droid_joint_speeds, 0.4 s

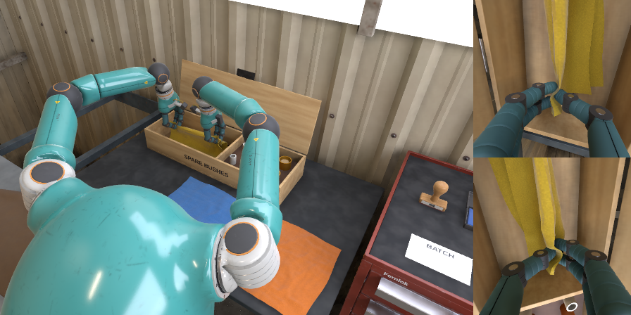R joints 131 20 -89 52 94 -82 72, 637 73 77, 24 -5 -97, 95 -20 24, 0, tips 0 -3 145, 12 10 148, -12 10 148. L joints 117 66 -82 75 -86 76 -156, 674 254 75, 24 -5 -97, -95 21 -24, 0, tips 0 11 144, 12 -1 146, -12 -3 144. Torso joints 355. Base. Camera -280 -339 789, 74 27 -62, 36 -93 2

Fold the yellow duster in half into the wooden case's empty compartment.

[0.00, -0.01, 0.03, -0.01, 0.04, -0.04, -0.01, 1.00, 0.000, 0.000, 0.000, 0.000, 0.000, 0.000, 0.000, 0.000, 0.000, 0.01, -0.02, 0.00, -0.04, 0.02, 0.05, -0.02, 1.00, 0.000, 0.000, 0.000, 0.000, 0.000, 0.000, 0.000, 0.000, 0.000, 0.000, 0.000, 0.000, 0.000]
